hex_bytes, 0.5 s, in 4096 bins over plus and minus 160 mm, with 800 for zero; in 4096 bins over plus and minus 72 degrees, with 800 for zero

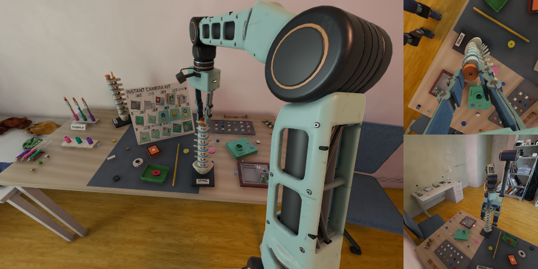R 7 335 520, 0 100 0, -70 0 72, 28. Base. Camera 702, 0 63 77, 100 0 0

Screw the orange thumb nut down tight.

80B802806800808E82D56800800800
